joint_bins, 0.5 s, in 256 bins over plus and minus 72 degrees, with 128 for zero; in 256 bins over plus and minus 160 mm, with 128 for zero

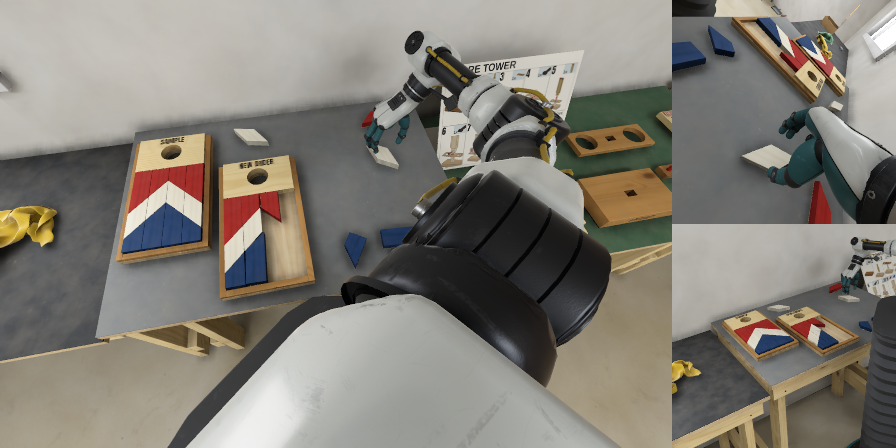R joints 8 66 62 102 -85 -91, 328 -587 68, 0 0 -100, 46 89 0, 55, tips 15 12 124, 24 82 125, 7 82 125, -10 40 66, -21 39 60. Torso joints 422. Base. Head -48 60. Camera 35 -59 667, 33 -37 -87, -74 -67 0

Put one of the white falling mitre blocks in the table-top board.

127 128 129 128 128 128 147 128 128 128 128 128 128 128 128 128 128 128 128 128 128 128 128 118 108 133 128 128
